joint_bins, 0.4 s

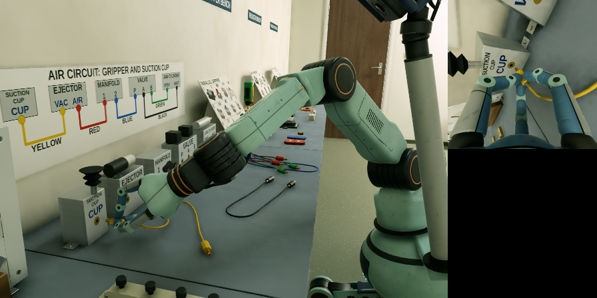R joints -55 33 76 102 -47 104, 568 489 47, 81 8 -58, -58 11 -80, 6, tips 0 -9 142, 12 4 143, -12 3 143. Torso joints 21. Base. Camera 176 1053 371, 28 -92 -26, -96 -29 0

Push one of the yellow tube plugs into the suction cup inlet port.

129 129 127 128 129 128 22 128 127 128 128 128 128 128 128 127 128 128 128 128
